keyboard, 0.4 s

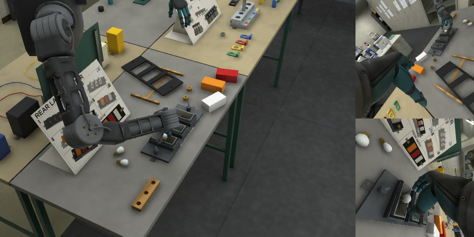R -66 1198 1249, 30 88 36, -76 0 65, 53, tips 15 13 124, 23 81 125, 6 80 125, -10 40 65. L -8 983 1803, 0 100 0, -57 0 82, 96, tips 15 12 123, 21 -106 124, 4 -106 125, -13 -107 122. Base. Camera 1280, 0 67 74, 100 0 0

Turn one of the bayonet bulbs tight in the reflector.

R> d2 r3 k13 q15 j8
